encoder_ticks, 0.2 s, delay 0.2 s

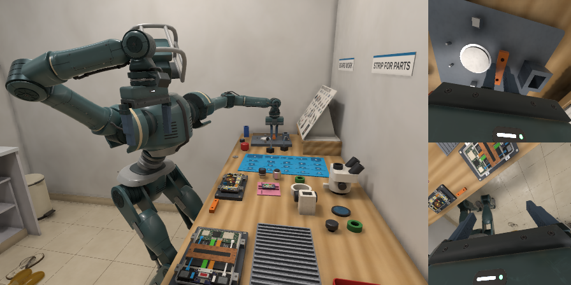R joints -2 125 29 106 -49 100 -150, 336 -343 332, 0 0 -100, 0 -100 0, 110. L joints 77 97 -87 59 -84 83 -105, 255 739 50, -1 1 -100, 92 39 0, 17. Torso joints 264. Base. Camera 808 -750 484, -54 79 -29, 83 55 -5
2020,3471,2373,3258,1495,3188,343,110,2927,3150,1060,2722,1090,2989,851,17,264,0,0,2048

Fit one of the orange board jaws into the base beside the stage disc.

2019,3472,2373,3258,1495,3187,343,110,2921,3145,1050,2716,1099,2976,848,0,264,0,0,2048
